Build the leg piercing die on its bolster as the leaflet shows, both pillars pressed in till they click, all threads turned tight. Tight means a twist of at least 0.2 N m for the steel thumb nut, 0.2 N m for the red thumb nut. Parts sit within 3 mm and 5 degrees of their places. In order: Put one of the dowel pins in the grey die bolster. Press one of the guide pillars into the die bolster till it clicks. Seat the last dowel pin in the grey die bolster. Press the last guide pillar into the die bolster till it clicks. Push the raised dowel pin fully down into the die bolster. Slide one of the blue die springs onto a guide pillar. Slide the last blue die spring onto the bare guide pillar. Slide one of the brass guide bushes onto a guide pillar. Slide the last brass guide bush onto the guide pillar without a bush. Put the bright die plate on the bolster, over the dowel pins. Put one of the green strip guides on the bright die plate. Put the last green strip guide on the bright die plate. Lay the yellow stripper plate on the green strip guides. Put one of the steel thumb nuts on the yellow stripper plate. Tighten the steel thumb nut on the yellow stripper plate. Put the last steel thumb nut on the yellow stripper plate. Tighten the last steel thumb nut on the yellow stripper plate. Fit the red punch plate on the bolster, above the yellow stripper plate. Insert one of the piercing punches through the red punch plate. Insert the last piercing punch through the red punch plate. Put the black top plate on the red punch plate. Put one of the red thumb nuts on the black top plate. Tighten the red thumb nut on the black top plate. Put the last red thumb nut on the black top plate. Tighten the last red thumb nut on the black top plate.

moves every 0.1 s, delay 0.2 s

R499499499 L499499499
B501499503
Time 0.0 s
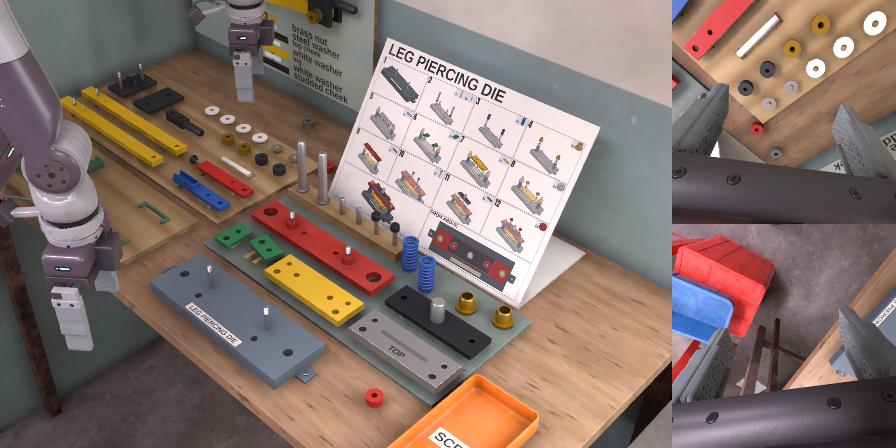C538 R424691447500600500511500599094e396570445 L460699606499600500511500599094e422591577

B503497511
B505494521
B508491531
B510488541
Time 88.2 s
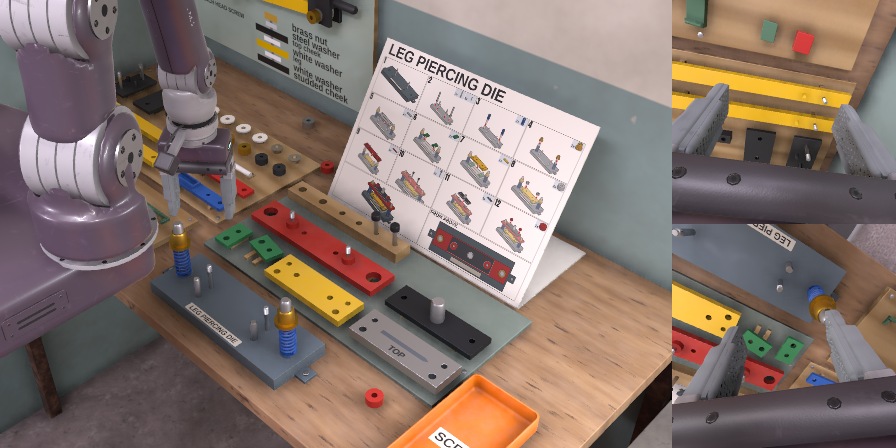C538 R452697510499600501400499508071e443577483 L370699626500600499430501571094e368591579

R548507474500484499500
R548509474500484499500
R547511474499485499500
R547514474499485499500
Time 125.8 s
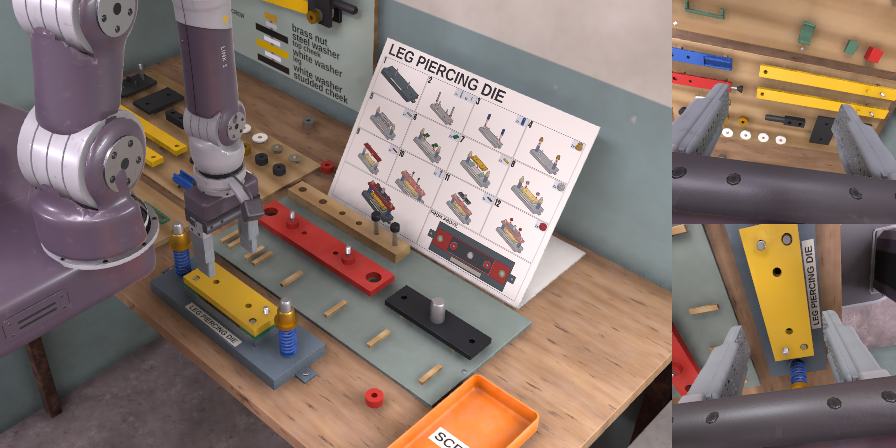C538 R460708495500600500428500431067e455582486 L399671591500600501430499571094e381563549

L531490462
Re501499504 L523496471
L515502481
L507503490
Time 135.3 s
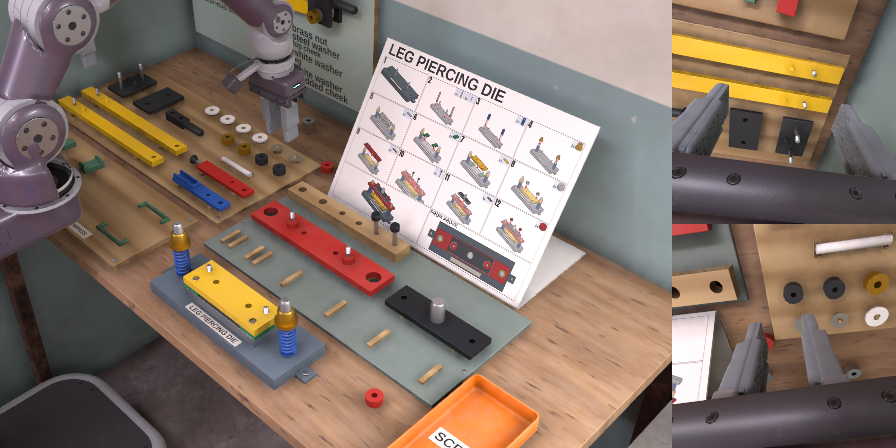C538 R477713589506600506428500570033e433612551 L372701639500600500430500571094e342592603

R521507513506515491500
R521507513506516491500
R521507513505516491500
R521507513505516490500
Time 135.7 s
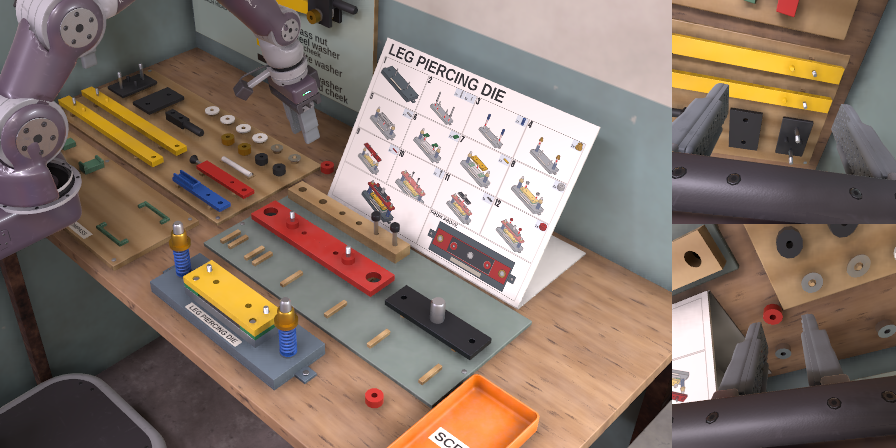C538 R487717595520597512447500585033e435616553 L372701639500600500430500571094e342592603

R521507513504516490500
R520508514503515490500
R519508513503515489500
R517507512502514490500
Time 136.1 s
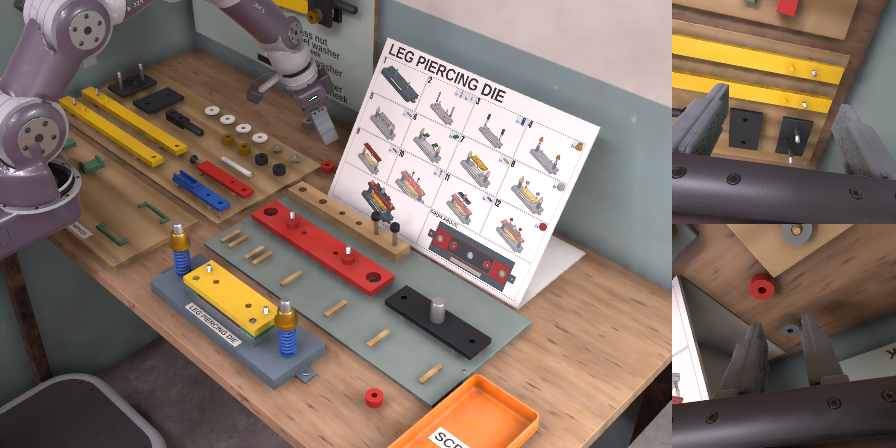C538 R497721601536593511471500596033e437623558 L372701639500600500430500571094e342592603

R513506510501512492500
R507503506501507495500
hold
R499498500
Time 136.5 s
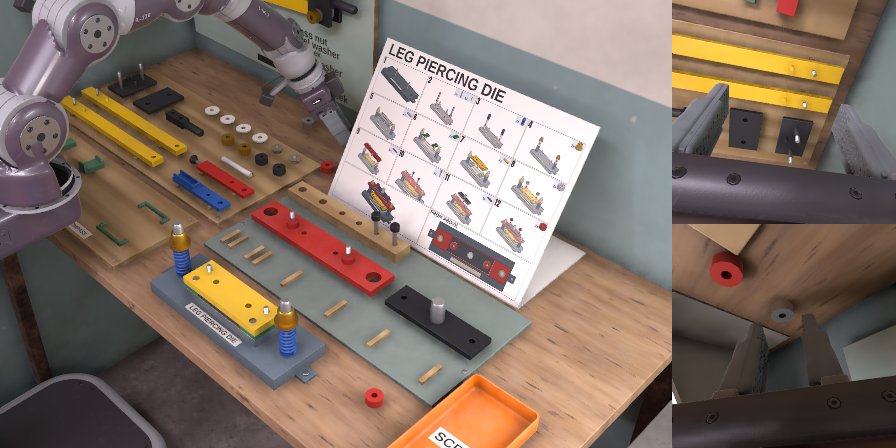C538 R505725606550587504492500600033e437634563 L372701639500600500430500571094e342592603

hold
hold
hold
R509505498
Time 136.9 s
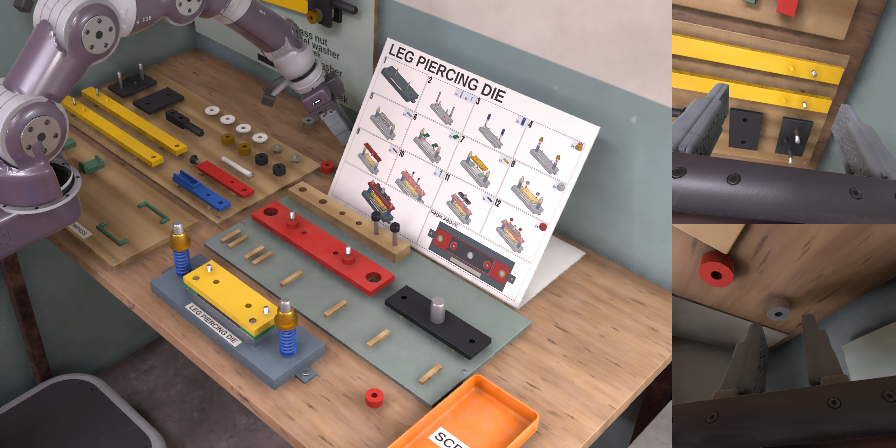C538 R506725606551586503494500600033e437635564 L372701639500600500430500571094e342592603

R518511497
R517517497
R512519497
R506516498
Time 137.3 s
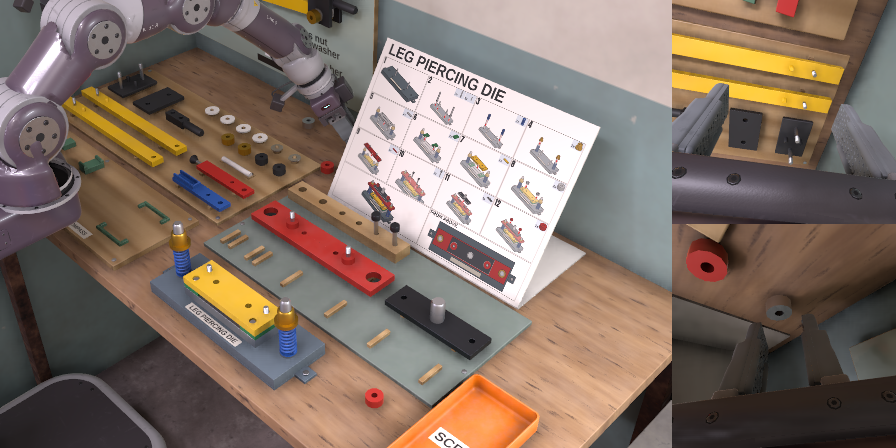C538 R511728606551586503494500600033e439638564 L372701639500600500430500571094e342592603

R501512499
R499507499
hold
hold
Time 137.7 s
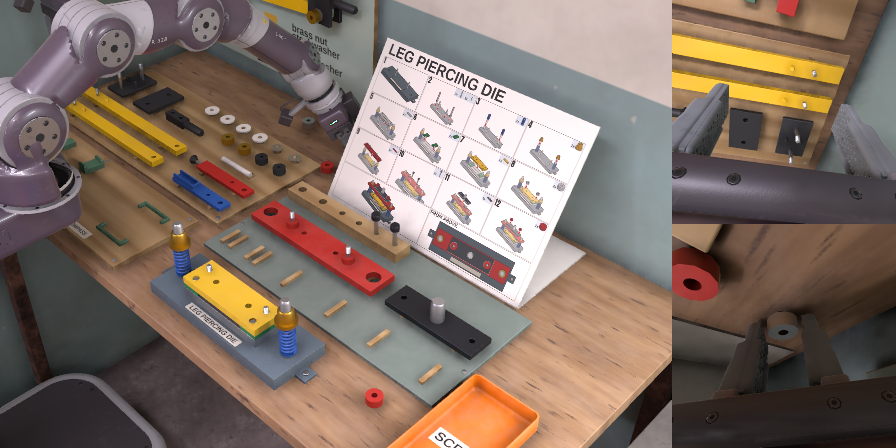C538 R513735605551586503494500600033e442645564 L372701639500600500430500571094e342592603

hold
hold
hold
R499498500
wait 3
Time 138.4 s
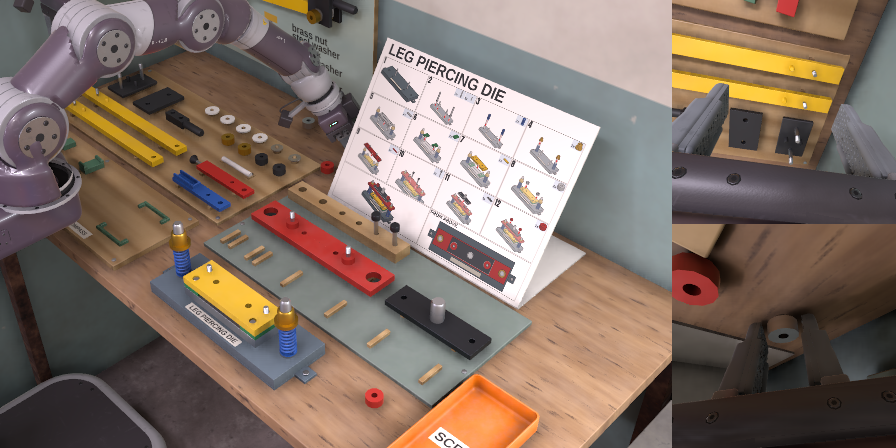C538 R513735605551586503494500600033e442646564 L372701639500600500430500571094e342592603

R499499500500500500467
hold
R500499499
hold
hold
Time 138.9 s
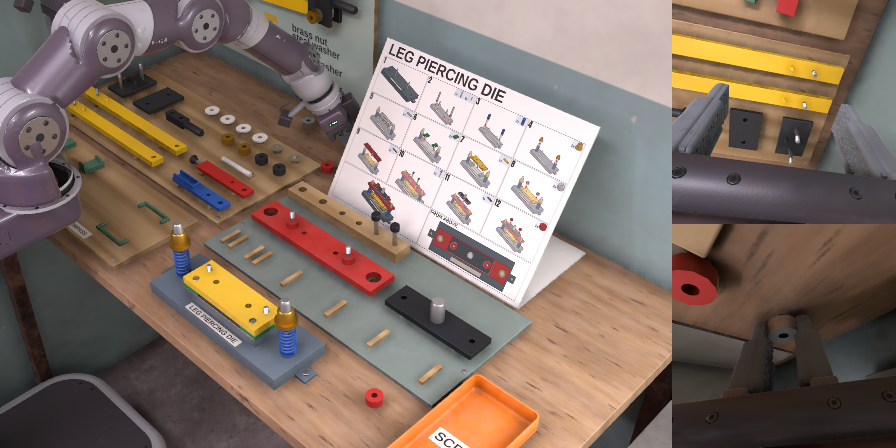C538 R513735606551586503494500600023e442646565 L372701639500600500430500571094e342592603

hold
R499491499
R498483499
R492481497
R487481494
